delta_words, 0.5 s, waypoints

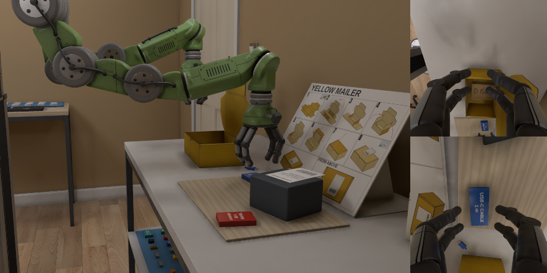R 148 271 1128, 0 100 0, -91 0 -41, 61, tips 18 -39 147, 18 39 146, -18 38 146, -18 -38 146. L -41 161 1578, 2 100 -8, 96 0 28, 28, tips 19 22 146, 18 -22 146, -18 -22 146, -18 22 147. Base. Camera 1123, 0 18 98, 100 0 0

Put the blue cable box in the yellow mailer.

R left 1 down 52 open 1t500500500i500500500m500500500r500500500 L right 0 tipaway 0 close 1t500500500i500499500m500500500r500499499
